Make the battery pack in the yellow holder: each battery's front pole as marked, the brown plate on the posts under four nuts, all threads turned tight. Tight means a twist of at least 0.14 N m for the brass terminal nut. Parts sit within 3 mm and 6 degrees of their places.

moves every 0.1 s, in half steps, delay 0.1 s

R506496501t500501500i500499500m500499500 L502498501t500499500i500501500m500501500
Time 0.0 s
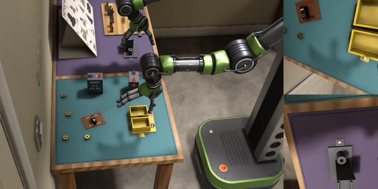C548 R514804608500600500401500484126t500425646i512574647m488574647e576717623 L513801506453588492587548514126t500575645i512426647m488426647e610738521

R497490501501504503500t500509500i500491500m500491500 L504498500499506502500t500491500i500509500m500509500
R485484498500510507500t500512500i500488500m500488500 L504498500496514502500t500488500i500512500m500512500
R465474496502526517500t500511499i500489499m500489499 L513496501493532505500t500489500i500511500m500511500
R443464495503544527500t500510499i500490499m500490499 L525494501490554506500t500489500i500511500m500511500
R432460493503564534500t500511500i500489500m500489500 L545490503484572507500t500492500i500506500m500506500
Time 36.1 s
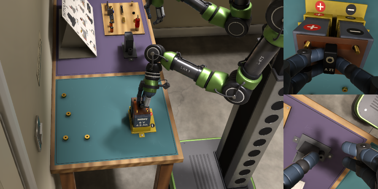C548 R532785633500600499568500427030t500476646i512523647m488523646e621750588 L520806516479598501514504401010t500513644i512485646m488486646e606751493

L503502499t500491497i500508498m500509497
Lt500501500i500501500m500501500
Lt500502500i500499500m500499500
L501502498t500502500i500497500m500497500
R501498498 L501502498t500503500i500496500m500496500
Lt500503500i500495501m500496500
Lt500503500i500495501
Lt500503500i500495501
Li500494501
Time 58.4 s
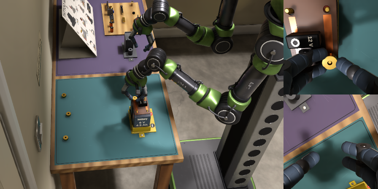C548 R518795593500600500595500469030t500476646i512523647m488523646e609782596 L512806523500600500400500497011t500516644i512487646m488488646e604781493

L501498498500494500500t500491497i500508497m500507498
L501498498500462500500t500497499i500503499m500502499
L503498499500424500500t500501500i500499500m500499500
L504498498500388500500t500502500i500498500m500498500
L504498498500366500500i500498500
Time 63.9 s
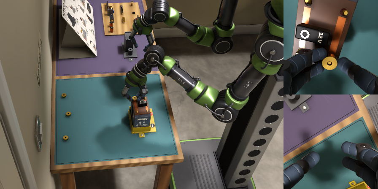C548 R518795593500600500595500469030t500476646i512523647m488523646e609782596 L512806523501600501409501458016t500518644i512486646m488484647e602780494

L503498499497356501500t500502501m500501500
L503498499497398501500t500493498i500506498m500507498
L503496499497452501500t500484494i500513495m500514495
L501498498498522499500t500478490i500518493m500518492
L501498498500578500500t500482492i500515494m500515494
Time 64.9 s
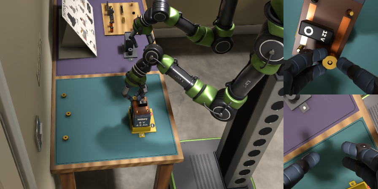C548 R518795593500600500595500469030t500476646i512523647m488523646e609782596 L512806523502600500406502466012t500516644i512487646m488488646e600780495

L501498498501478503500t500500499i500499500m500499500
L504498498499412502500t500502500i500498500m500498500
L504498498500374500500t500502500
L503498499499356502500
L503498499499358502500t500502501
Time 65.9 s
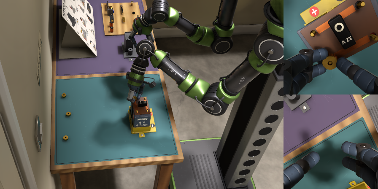C548 R518795593500600500595500469030t500476646i512523647m488523646e609782596 L512806523501600500451500413011t500516643i512488645m488487646e593777500

L500496500502636501500t500487495i500511496m500512495
L500496500501638503500t500488495
L498496499500622504500t500490497i500508497m500509497
L498496499500554504500t500497499i500503499m500503499
L501496498501476503500t500501500i500499500m500499500
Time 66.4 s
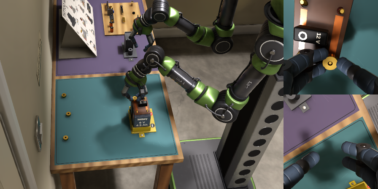C548 R518795593500600500595500469030t500476646i512523647m488523646e609782596 L512806523501600500402501480012t500516644i512488646m488487646e602780494

L501498498499410502500t500502500i500498500m500499500
L503498499500374500500
L503498499499356502500m500500499
L503498499499358502500t500502501m500501500
L501498498497398501500t500494498i500506498m500507497
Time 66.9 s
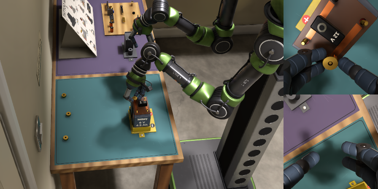C548 R518795593500600500595500469030t500476646i512523647m488523646e609782596 L512806523501600501433502426016t500519644i512486646m488485646e598779497

L501496498497454501500t500484494i500513495m500514495
L501498498497524501500t500478490i500517493m500519492
L501498498500578500500t500482491m500517493
L500498500500618500500t500485494i500513495m500514495
L500496500502636501500t500491497i500508497m500510497
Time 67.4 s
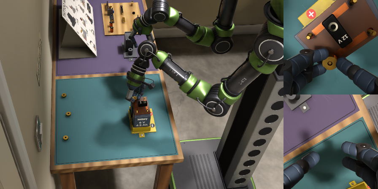C548 R518795593500600500595500469030t500476646i512523647m488523646e609782596 L512806523501600500438501421010t500516643i512489645m488487645e594778499

L500496500501640503500
L500496500500628504500
L500496500500592504500t500489496
Lt500492497i500506498m500508497
Lt500494498i500505498m500507497
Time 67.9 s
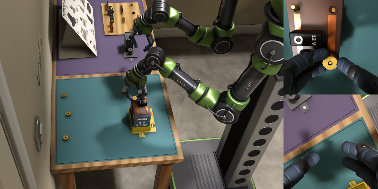C548 R518795593500600500595500469030t500476646i512523647m488523646e609782596 L512806523501600500400501494012t500517644i512488646m488487646e604780493

L500498500
L500498500
Lt500493498i500507498m500508497
L500498500500494500500t500494498i500506498m500507498
L501498498500462500500t500498499i500502499m500502499
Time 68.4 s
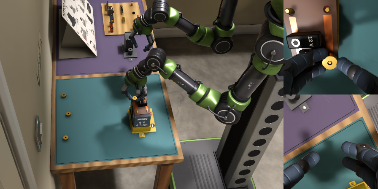C548 R518795593500600500595500469030t500476646i512523647m488523646e609782596 L512806523500600500400500497012t500516644i512487646m488487646e604780493

L501498498500424500500t500501500i500499500m500499500
L501498498500388500500t500502500i500498500m500498500
L503500499500366500500t500502500i500498500
L503498499499352502500
L503498499497356501500t500499502i500500501
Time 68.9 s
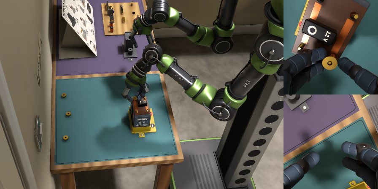C548 R518795593500600500595500469030t500476646i512523647m488523646e609782596 L512806523501600501419502441017t500519644i512485646m488484647e600779496

L503496499496398502500t500498501
L503498499497454501500t500497501
L501498498497522501500t500494498i500506498m500506498
L501498498500578500500t500489495i500510496m500511497
L501498498500618500500t500496498i500506498m500505499
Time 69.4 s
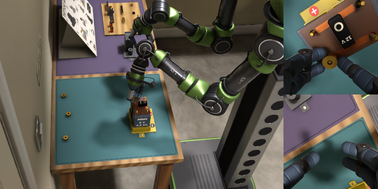C548 R518795593500600500595500469030t500476646i512523647m488523646e609782596 L512806523500600500451500413014t500517645i512486647m488486646e593777500

L501498498500636500500t500495498i500506498m500504499
L500498500501640503500
L500498500501624503500t500496499i500504499m500503499
L501498498500554504500t500499500i500501500m500501500
L501498498501476503500t500501500i500499500m500499500
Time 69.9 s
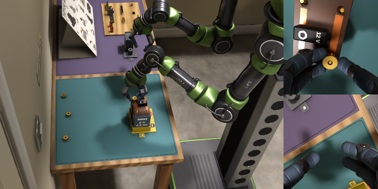C548 R518795593500600500595500469030t500476646i512523647m488523646e609782596 L512806523501600500402501480013t500517645i512486647m488487646e602780494

L502498497499412502500t500502500i500498500m500498500
L502498497500374500500t500503500i500497500m500497500
L501498498499358502500i500497500
L503498499499358502500t500497500i500501500m500501500
L503496499496398502500t500495499i500505499m500504499
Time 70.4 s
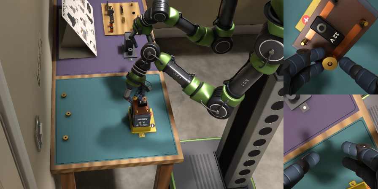C548 R518795593500600500595500469030t500476646i512523647m488523646e609782596 L512806523501600501440501420019t500520645i512484647m488484647e595778499

L503496499497454501500t500490496i500509497m500508497
L500498500499524502500t500492497m500508497
L500498500500580500500t500492497i500507497m500508497
L500498500500618500500i500507498
L500496500500636500500m500507498
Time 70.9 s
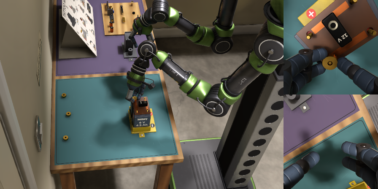C548 R518795593500600500595500469030t500476646i512523647m488523646e609782596 L512806523501600500438501421013t500516644i512487646m488486646e594778499

L500496500501638503500t500492497
L498496499501622503500t500493498i500506498m500506498
L500496500500554504500t500498499i500502499m500502499
L501496498501476503500t500501500i500499500m500499500
L503498499501410503500t500502500i500498500m500498500
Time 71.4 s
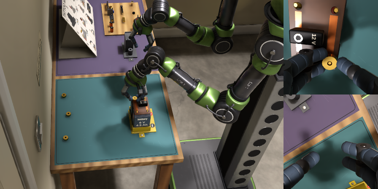C548 R518795593500600500595500469030t500476646i512523647m488523646e609782596 L512806523501600500402501482014t500517644i512487646m488485646e603780494

L503498499500374500500t500502500i500498500
L503498499499356502500
L503498499497358501500t500502501
L501496498497398501500t500493498i500507498m500506498
L501496498497454501500t500484494i500514495m500513495
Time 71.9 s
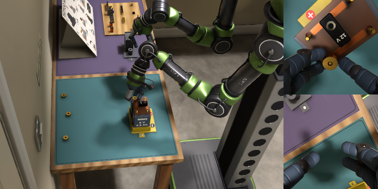C548 R518795593500600500595500469030t500476646i512523647m488523646e609782596 L512806523501600501448501415018t500520645i512485646m488484646e595778499

L501498498499524502500t500502501i500499501m500500501
L501498498500578500500t500496499i500505498m500504499
L500498500502618501500t500489496i500510496m500509497
L501498498500636500500t500488495i500510496m500508497
L500498500501640503500t500488495i500510496m500509497
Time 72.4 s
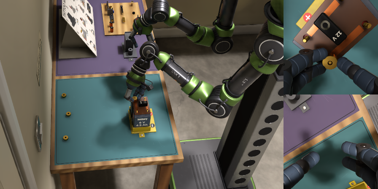C548 R518795593500600500595500469030t500476646i512523647m488523646e609782596 L512806523501600501425501434012t500517644i512488646m488487646e596778498

L498498499500628504500t500488495
L498496499501592505500t500487495i500511496m500510496
Lt500488495i500510496
L500496500501522503500
Lt500490497m500509497
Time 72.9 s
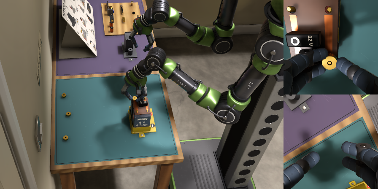C548 R518795593500600500595500469030t500476646i512523647m488523646e609782596 L512806523500600500400500496012t500516644i512488646m488487646e604780493

Lt500491497i500508497m500508497
Lt500490497i500509497m500509497
L501498498500494500500t500493498i500507498m500507498
L501498498500462500500t500498499i500503499m500502499
L503498499500424500500t500501500i500500499m500499500
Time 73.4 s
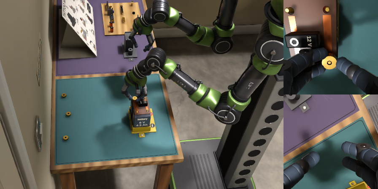C548 R518795593500600500595500469030t500476646i512523647m488523646e609782596 L512806523500600500400500492013t500516644i512487646m488486646e604780493

L503498499500388500500t500502500i500498500m500498500
L503500499500366500500t500502500i500497500
L503498499499354502500
L503498499497358501500t500501501i500500501
L503496499496398502500t500493498i500506498m500506498
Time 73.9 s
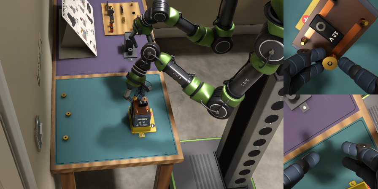C548 R518795593500600500595500469030t500476646i512523647m488523646e609782596 L512806523501600501433501426017t500519645i512484646m488484646e598779497

L501498498497454501500t500484494i500513495m500513495
L501498498499522502500t500479490i500517493m500517493
L501498498500578500500t500483492i500514494m500513495
L501498498500618500500t500485494i500513495
L501496498500638500500t500488496i500511496m500509497
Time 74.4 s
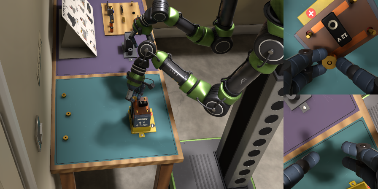C548 R518795593500600500595500469030t500476646i512523647m488523646e609782596 L512806523501600500439501421011t500515644i512487646m488488645e594778499

L500496500501640503500t500487495i500512496
L500496500501624503500t500490496i500509497m500507498
L501498498500556504500t500496499i500503499m500502499
L501498498501478503500t500501500i500499500m500499500
L504498498501410503500t500502500i500498500m500498500
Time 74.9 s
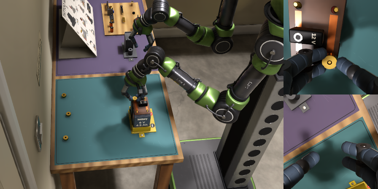C548 R518795593500600500595500469030t500476646i512523647m488523646e609782596 L512806523501600500402501482013t500516644i512486646m488486646e603780494

L504498498500374500500
L503498499499356502500
L503498499497358501500t500502501
L501496498496398502500t500493498i500507498m500506498
L501496498497454501500t500487495i500511496m500511496
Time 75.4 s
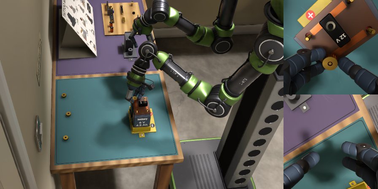C548 R518795593500600500595500469030t500476646i512523647m488523646e609782596 L512806523501600501448501415017t500519645i512485646m488485646e595778499

L501498498499524502500t500487495i500511496
L500498500500578500500t500487495i500511496m500512496
L500498500500618500500t500487495i500512496
L500496500500636500500t500486494i500512495
L500496500501640503500t500487495i500511496
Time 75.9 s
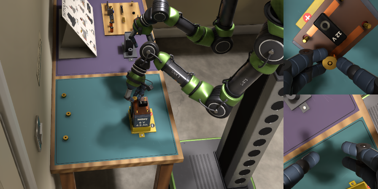C548 R518795593500600500595500469030t500476646i512523647m488523646e609782596 L512806523501600500425501434012t500516644i512488646m488487646e596778498

L500496500501624503500t500490496i500508497m500509497
L500496500502554504500t500497499i500502499m500503499
L501496498501476503500t500501500i500499500m500499500
L501498498501410503500t500502500i500498500m500498500
L503498499499372502500t500502500i500498500
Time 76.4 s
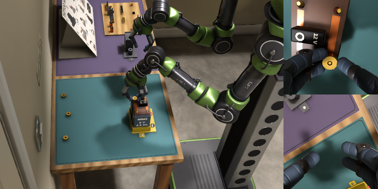C548 R518795593500600500595500469030t500476646i512523647m488523646e609782596 L512806523501600500404501473015t500517644i512487646m488485646e603780494

L503498499499356502500
L503498499497358501500t500502501
L501496498497398501500t500493498i500507498m500507498
L501496498497454501500t500483494i500514495m500514495
L501498498499524502500t500478490i500518493m500518493
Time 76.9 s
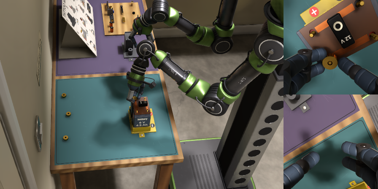C548 R518795593500600500595500469030t500476646i512523647m488523646e609782596 L512806523500600501457501410014t500517644i512487646m488486646e593777500

L501498498500578500500t500482491i500516493m500516493
L500498500500618500500t500486494i500512495m500512495
L500498500500636500500t500491497i500508497m500509497
L500496500501640503500t500492497
L500496500501630503500t500490496
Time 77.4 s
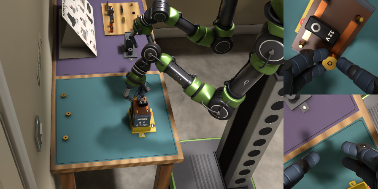C548 R518795593500600500595500469030t500476646i512523647m488523646e609782596 L512806523502600500414502450011t500516644i512488645m488487646e598779497

L499496502501594505500t500488496i500509497m500510497
Lt500487495i500510496m500511496
L500498500t500490497i500508497m500509497
Lt500494498i500506498m500507498
hold
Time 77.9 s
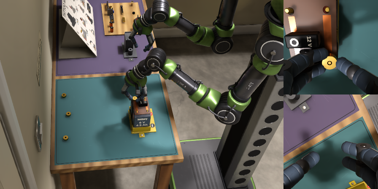C548 R518795593500600500595500469030t500476646i512523647m488523646e609782596 L512806523500600500400500498012t500516644i512488646m488487646e604780493

L500498500m500507497
L500498500500494500500t500495498i500505498m500506498
L501498498500462500500t500498499i500502499m500502499
L503500499498422499500t500501500i500499500m500499500
L503500499498386499500t500502500i500498500m500498500
L503500499500364500500t500503500i500497500m500498500
